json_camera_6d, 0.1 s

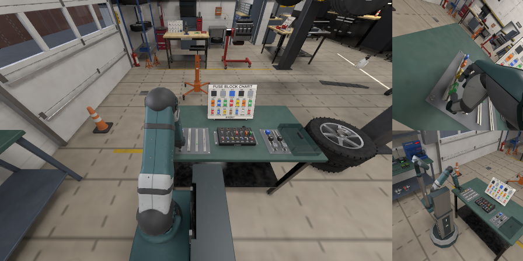R -112 118 968, 0 69 73, 4 -73 69, 21, tips 17 22 107, 17 72 108, 7 44 74. Base. Head -90 47. Camera 817, 0 -69 -73
{"arm": {"position": [-0.112, 0.118, 0.968], "rotation": [-0.999, -0.030, 0.032, 0.044, -0.727, 0.686], "gripper": 0.021, "thumb": [0.017, 0.022, 0.107], "index": [0.017, 0.072, 0.108], "middle": [0.007, 0.044, 0.074]}, "base": [0.000, 0.000, 0.000], "head": [-1.570, 0.814]}

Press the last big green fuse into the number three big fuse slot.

{"arm": {"position": [-0.112, 0.118, 0.968], "rotation": [-0.999, -0.030, 0.032, 0.044, -0.726, 0.686], "gripper": 0.014, "thumb": [0.017, 0.027, 0.107], "index": [0.017, 0.067, 0.108], "middle": [0.007, 0.044, 0.075]}, "base": [0.000, 0.000, 0.000], "head": [-1.570, 0.814]}
